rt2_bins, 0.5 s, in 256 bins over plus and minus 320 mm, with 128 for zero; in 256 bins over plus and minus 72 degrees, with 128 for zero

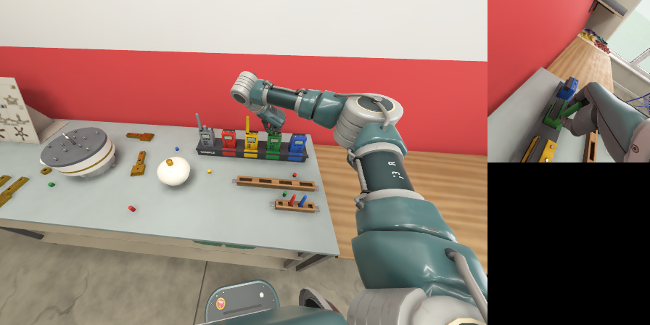R 628 -212 953, 16 -5 -99, -24 -97 1, 2, tips 15 33 124, 17 56 126, 7 44 63, -10 42 56, -22 42 51. Base. Head -9 50. Camera 130 -16 1376, 63 -10 -77, -16 -99 0

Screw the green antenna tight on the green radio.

0 128 128 128 128 128 130 255 128 126 129 127 131 129 128 128 128 128 128 128 128 128 128 128 128 128 128 128
